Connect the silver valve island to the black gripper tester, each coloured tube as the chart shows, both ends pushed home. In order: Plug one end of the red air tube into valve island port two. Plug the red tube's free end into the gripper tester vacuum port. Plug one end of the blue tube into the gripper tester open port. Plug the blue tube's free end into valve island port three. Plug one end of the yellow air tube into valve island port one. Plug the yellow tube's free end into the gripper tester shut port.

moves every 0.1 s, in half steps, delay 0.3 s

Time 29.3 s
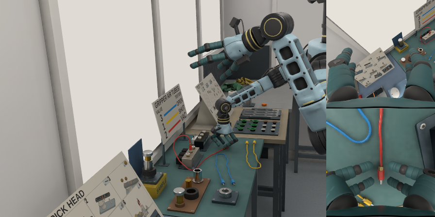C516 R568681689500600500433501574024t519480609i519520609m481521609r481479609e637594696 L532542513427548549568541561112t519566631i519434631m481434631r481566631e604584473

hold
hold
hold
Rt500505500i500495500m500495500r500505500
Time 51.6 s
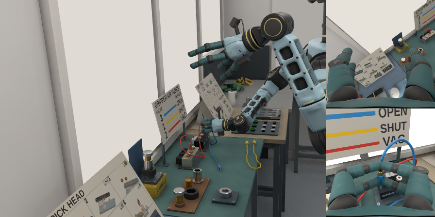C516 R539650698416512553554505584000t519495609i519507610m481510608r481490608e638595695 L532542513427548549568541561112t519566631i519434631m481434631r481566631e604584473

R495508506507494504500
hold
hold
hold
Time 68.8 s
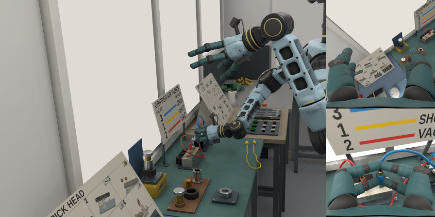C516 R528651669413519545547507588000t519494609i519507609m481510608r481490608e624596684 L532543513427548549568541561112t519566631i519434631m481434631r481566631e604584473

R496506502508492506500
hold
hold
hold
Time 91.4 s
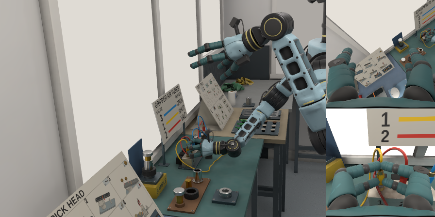C516 R517660648404504528528500596000t519493608i519507608m481510608r481490608e624610661 L532542513427548549568541561112t519566631i519434631m481434631r481566631e604584473

R529496493m500501500
R542490491
R547484490
R549480494491496498500r500502500
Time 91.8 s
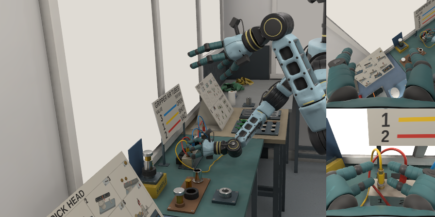C516 R518659648404504528528500596023t519480609i519520609m481521609r481479609e625611662 L532543513427548549568541561112t519566631i519434631m481434631r481566631e604584473

R547478500481492495500r500503500
R545476512471488491500
R545476525465484489500r500502500
R544478537463480485500
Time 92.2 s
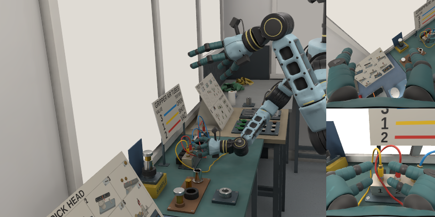C516 R526657646404506526527502596025t519480609i519521609m481520609r481477609e631611672 L532543513427548549568541561112t519566631i519434631m481434631r481566631e604584473

R542480543463478482500
R539484546464476480500
R538486548464474480500
R538490551468472479500
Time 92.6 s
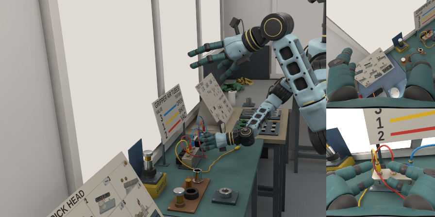C516 R534654650403518515518520596025t519480609i519521609m481520609r481479609e640606687 L532543513427548549568541561112t519566631i519434631m481434631r481566631e604584473

R536490551470470477500
R536494551472468477500
R533494551475468477500
R534498550479468475500
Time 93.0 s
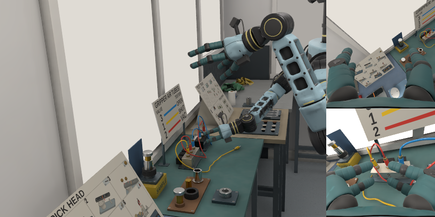C516 R540652657405532495508537593025t519480609i519521609m481520609r481480609e649596699 L532543513427548549568541561112t519566631i519434631m481434631r481566631e604584473

R533498548482466475500
R534500544486464473500
R535502545489464473500
R535502542492464472500
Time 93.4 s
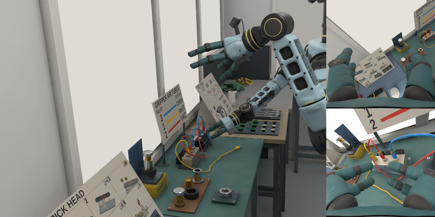C516 R545651664412541476499548588025t519480609i519521609m481520609r481480609e654590704 L532542513427548549568541561112t519566631i519434631m481434631r481566631e604584473

R536502541495462472500
R536502538498462472500
R539504535502460473500
R538506532506460474500
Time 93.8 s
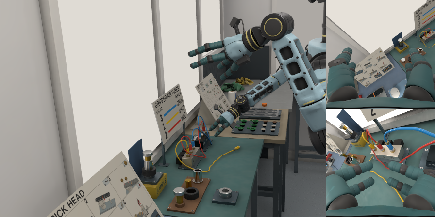C516 R552652672429553454488556582025t519480609i519521609m481520609r481480609e657586706 L532542513427548549568541561112t519566631i519434631m481434631r481566631e604584473

R540506531511460475500
R539508528516462474500
R539510522519462477500
R539510519524462478500
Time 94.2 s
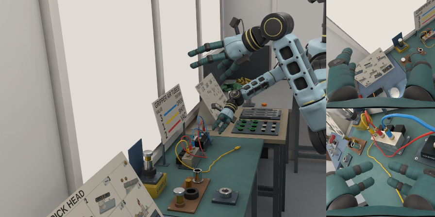C516 R557653677447561442479557579025t519480609i519521609m481520609r481480609e655584707 L532542513427548549568541561112t519566631i519434631m481434631r481566631e604584473

R538512517525464479500
R537514515530464480500
R535516514533466483500
R535518511536468486500
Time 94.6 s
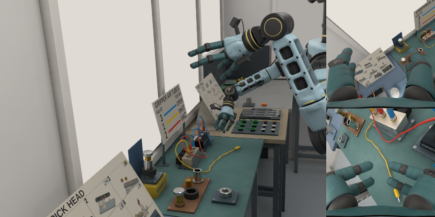C516 R564655681469573439468553579025t519480609i519521609m481520609r481480609e650582707 L532542513427548549568541561112t519566631i519434631m481434631r481566631e604584473

R535518508536470488500
R533520504539472491500
R533524504540474492500
R529528503542476496500
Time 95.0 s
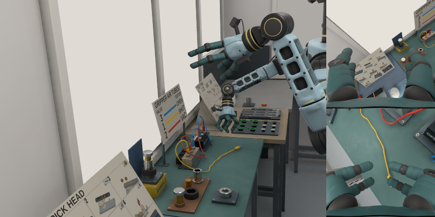C516 R572659683490587451455540580025t519480609i519521609m481520609r481480609e647579707 L532542513427548549568541561112t519566631i519434631m481434631r481566631e604584473

R527530502541478498500
R521530500540480499500
R517530499536484501500
R511528499530488502500
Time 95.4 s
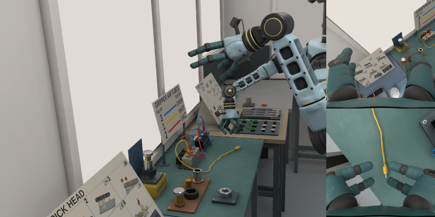C516 R577663685500596473444522580025t519480609i519521609m481520609r481480609e646577707 L532542513427548549568541561112t519566631i519434631m481434631r481566631e604584473

R508524499524490502500
R506520500517492501500
R504514498512494502500
R503508500506498502500
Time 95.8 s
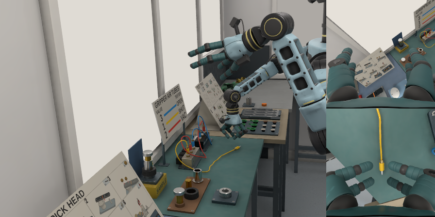C516 R579668685501600491437507577025t519480609i519521609m481520609r481480609e645577707 L532542513427548549568541561112t519566631i519434631m481434631r481566631e604584473

hold
hold
hold
R504514501
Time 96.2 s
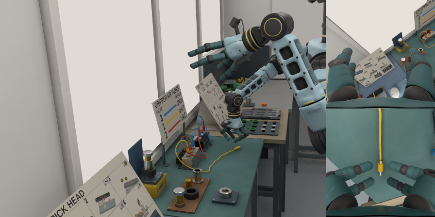C516 R580671685500600500434500575025t519480609i519521609m481520609r481480609e643578706 L532542513427548549568541561112t519566631i519434631m481434631r481566631e604584473

R504528501
R507542501
R507546501
R504544501500500500500
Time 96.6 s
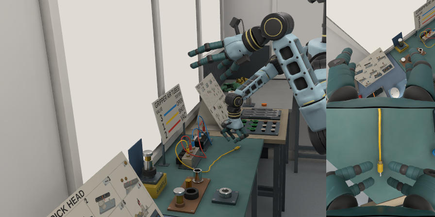C516 R580672685500600500434500575025t519480609i519521609m481520609r481480609e643578706 L532542513427548549568541561112t519566631i519434631m481434631r481566631e604584473

R504540501
R502530501
R503520500
R503510500
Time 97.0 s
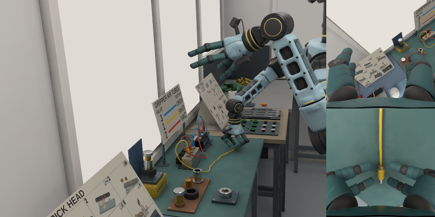C516 R581680685500600500434500576025t519480609i519521609m481520609r481480609e642582704 L532542513427548549568541561112t519566631i519434631m481434631r481566631e604584473

hold
hold
hold
Rt500505500i500495500m500495500r500505500
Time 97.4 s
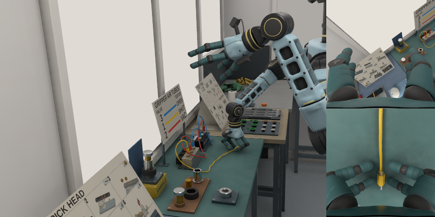C516 R581684685500600500434500575025t519480609i519521609m481520609r481480609e641584703 L532542513427548549568541561112t519566631i519434631m481434631r481566631e604584473

R500498500
Rt500505500r500505500
Rt500505500i500495500m500495500r500505500
Rt500505500i500495500m500495500r500505500
Rt500505500i500495500m500495500r500505500
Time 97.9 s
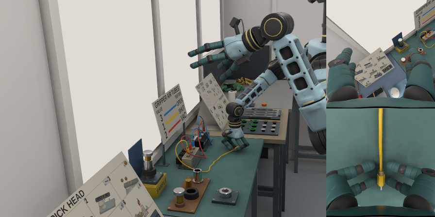C516 R581684685500600500434500575017t519484609i519517609m481517609r481483609e641584703 L532542513427548549568541561112t519566631i519434631m481434631r481566631e604584473

Rt500505500i500495500m500498500r500502500
Rt500505500i500495500m500501500r500499500
Rt500505500i500495500
Rt500505500i500495500
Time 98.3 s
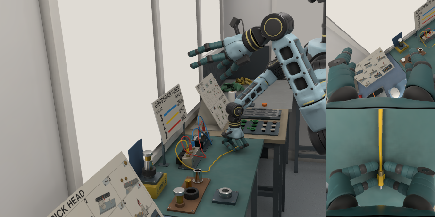C516 R581684685500600500434500575007t519489609i519512609m481513609r481487609e641584703 L532542513427548549568541561112t519566631i519434631m481434631r481566631e604584473

Rt500505500i500495500
Rt500501499i500499499m500499499r500501499
Rt500504496i500495496m500494497r500506497
Rt500504496i500494495
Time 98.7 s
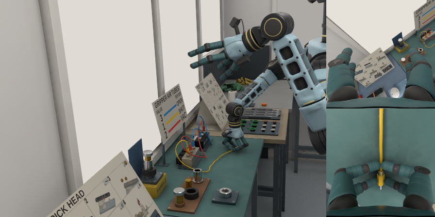C516 R581684685500600500434500575000t519493610i519509610m481514609r481486609e641584703 L532542513427548549568541561112t519566631i519434631m481434631r481566631e604584473

hold
hold
hold
R503498500
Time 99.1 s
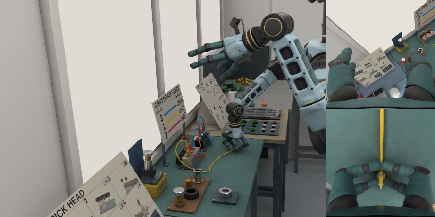C516 R581684685500600500434500575000t519494610i519509610m481511608r481489608e641584703 L532543513427548549568541561112t519566631i519434631m481434631r481566631e604584473

R503494500
R502492501
R502486501i500494496
R502480501
R503474500
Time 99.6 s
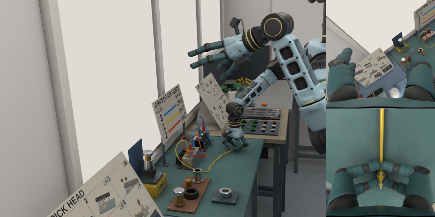C516 R581683685500600500434500575000t519494610i519509610m481510608r481490608e641584703 L532543513427548549568541561112t519566631i519434631m481434631r481566631e604584473

R503470500i500495497
R503468500
R500470500
R500478500
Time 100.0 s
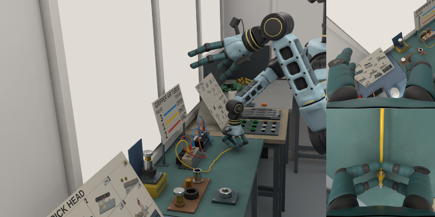C516 R581680685500600500434500575000t519494610i519508610m481510608r481490608e642582704 L532542513427548549568541561112t519566631i519434631m481434631r481566631e604584473

hold
hold
R503498500
hold
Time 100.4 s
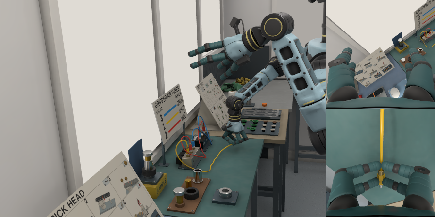C516 R581675685500600500434500575000t519494610i519509610m481510608r481490608e643580705 L532542513427548549568541561112t519566631i519434631m481434631r481566631e604584473

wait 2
R499490502495506503500
R493480505489512507500
R487472510484518510500
R480472515478522513500
R472474518474526515500
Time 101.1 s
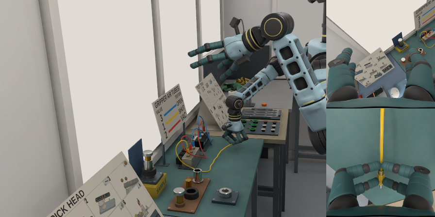C516 R580674685499600498436501576000t519494610i519508610m481510608r481490608e644579706 L532543513427548549568541561112t519566631i519434631m481434631r481566631e604584473

R466476521472530518500i500494496
R462480523472532521500m500496498r500504498
R461482525474532525500t500505496i500493495r500504497
R460482526475532526500i500492495m500495497r500505497
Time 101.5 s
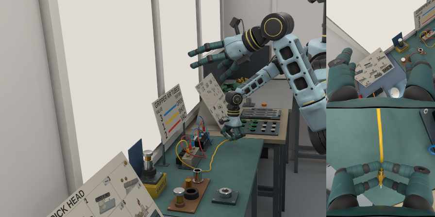C516 R576669687491599486446507584000t519494610i519508610m481510608r481490608e648578707 L532542513427548549568541561112t519566631i519434631m481434631r481566631e604584473

R462482526475532526500i500492494
R464482527477532528500t500506495i500491494m500494496r500506496
R465482526478532529500i500491493r500507495
R465480526483532530500t500507495i500490493m500493495
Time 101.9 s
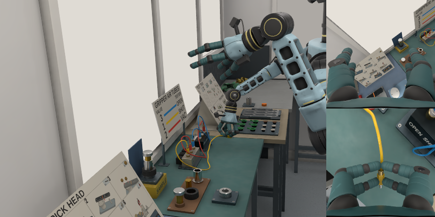C516 R568666691474593474462515591000t519494610i519508609m481510608r481490608e651579708 L532542513427548549568541561112t519566631i519434631m481434631r481566631e604584473

R467480527484532531500m500492495r500508495
R470480527486532532500t500507494i500489492m500492494r500508494
R471480525487532534500t500508494m500491494r500509494
R472478524490532533500i500488491m500491493r500509493
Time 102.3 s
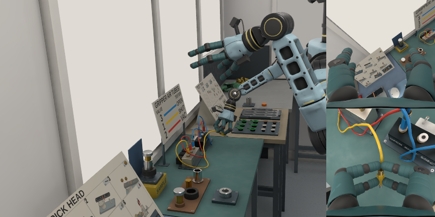C516 R562663695457585470475521595000t519494610i519508609m481510608r481490608e654580708 L532542513427548549568541561112t519566631i519434631m481434631r481566631e604584473

R474476522494532535500t500509493i500488490m500490492r500510492
R475476521496532536500i500487490
R478476520499532536500
R479476519502532535500r500511492
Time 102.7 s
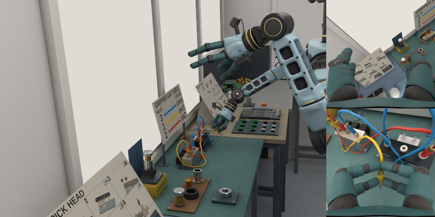C516 R556660699436573474489525596000t519494609i519508609m481510608r481490608e658582708 L532542513427548549568541561112t519566631i519434631m481434631r481566631e604584473

R479476519506530536500
R480476517509530536500
R481478516512528536500
R481478516517528535500
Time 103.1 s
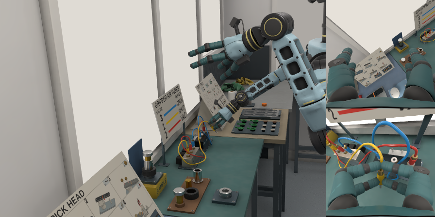C516 R551655704418556489504525597000t519494609i519508609m481510608r481490608e661584708 L532542513427548549568541561112t519566631i519434631m481434631r481566631e604584473

R483482514520528535500
R484486513523526532500
R483492511525524532500
R481498510527520528500m500489492
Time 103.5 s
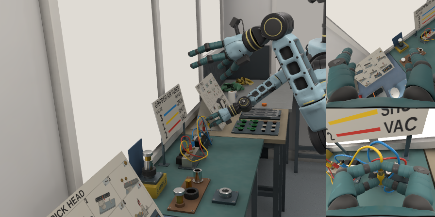C516 R547651707408540504514521597000t519495609i519508609m481510608r481490608e661586707 L532542513427548549568541561112t519566631i519434631m481434631r481566631e604584473

R481504507526518525500
R484510507523514519500
R488514505518510515500
R491514505512508510500
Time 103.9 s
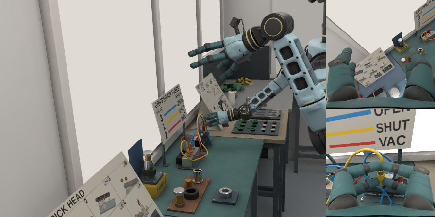C516 R543649710404518524525509596000t519495609i519508609m481510608r481490608e656594702 L532542513427548549568541561112t519566631i519434631m481434631r481566631e604584473

R493512502509504508500
hold
hold
R501500498500502500500
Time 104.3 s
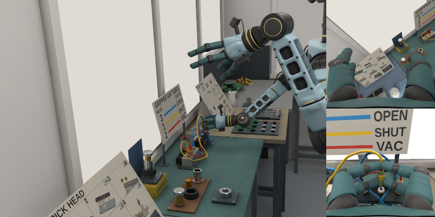C516 R540651711405507531531501595000t519495609i519508609m481510608r481490608e651599698 L532542513427548549568541561112t519566631i519434631m481434631r481566631e604584473

hold
hold
hold
hold
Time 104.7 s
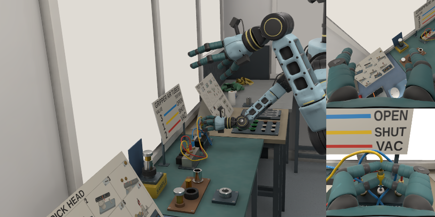C516 R540652711405505531531500595000t519495609i519508609m481510608r481490608e651599697 L532542513427548549568541561112t519566631i519434631m481434631r481566631e604584473

hold
hold
hold
hold
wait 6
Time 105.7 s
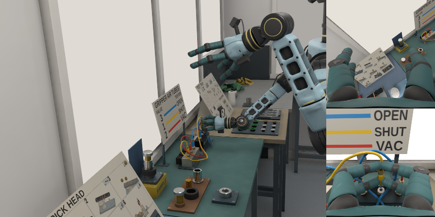C516 R540652711405505532532500595000t519495609i519508609m481509608r481491608e650600697 L532542513427548549568541561112t519566631i519434631m481434631r481566631e604584473

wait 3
R500508503500500497500
R499514504501500496500
R497518503501500496500
R500516503501500496500
R499512502
R499508502
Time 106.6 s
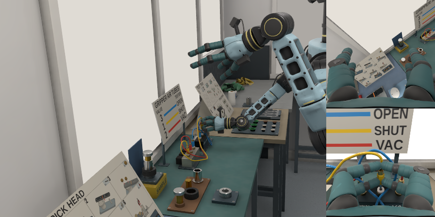C516 R540653711405506532532499595000t519495609i519508609m481509608r481491608e650600696 L532542513427548549568541561112t519566631i519434631m481434631r481566631e604584473

R499506502
R500506500
R502506501
R502508501
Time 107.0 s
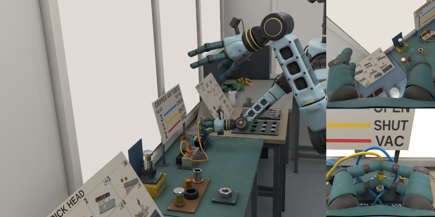C516 R539656711405508532532499595000t519495609i519508610m481509608r481491608e648601695 L532542513427548549568541561112t519566631i519434631m481434631r481566631e604584473

R502510501
R502510501
hold
hold
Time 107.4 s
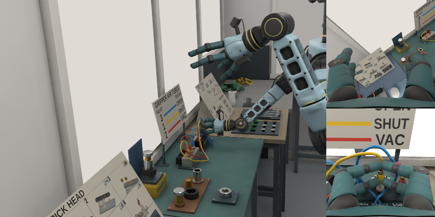C516 R539657711405508532532499595000t519495609i519508610m481509608r481491608e648601695 L532542513427548549568541561112t519566631i519434631m481434631r481566631e604584473

hold
hold
hold
R502506501
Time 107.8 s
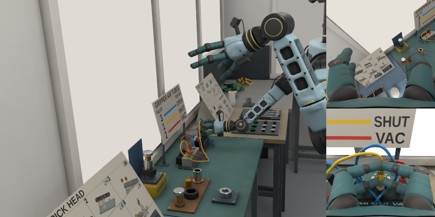C516 R539658711405508532532499595000t519495609i519508610m481509608r481491608e648602694 L532543513427548549568541561112t519566631i519434631m481434631r481566631e604584473

R502512501
R502518501
R502522501
R502524501
R500524503
R500520503
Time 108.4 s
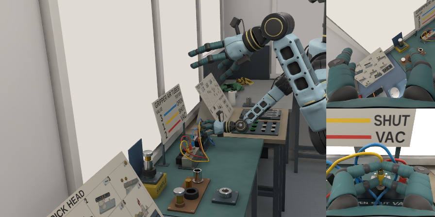C516 R539659711405507532532499595000t519495609i519508610m481510608r481490608e646603693 L533542512427548549568541561112t519566631i519434631m481434631r481566631e604584473

hold
hold
hold
R500508503
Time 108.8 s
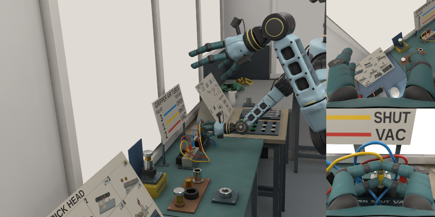C516 R539660711405507532532499595000t519495609i519508610m481510608r481490608e646603692 L533542512427548549568541561112t519566631i519434631m481434631r481566631e604584473

R500502503
R500498503
R500494503
hold
